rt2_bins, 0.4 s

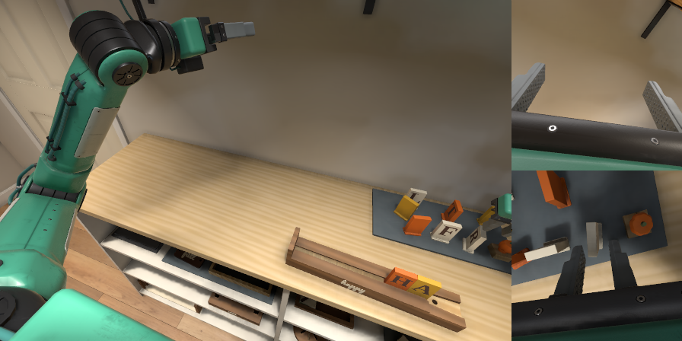R 652 -403 115, 34 -4 -94, -10 -100 0, 27. L 577 259 494, 93 -35 -7, -31 -90 32, 110. Base. Camera 134 30 594, 70 27 -66, 35 -94 0

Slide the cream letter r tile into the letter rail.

0 125 133 128 128 129 105 192 128 128 128 128 128 128 0 128 128 128
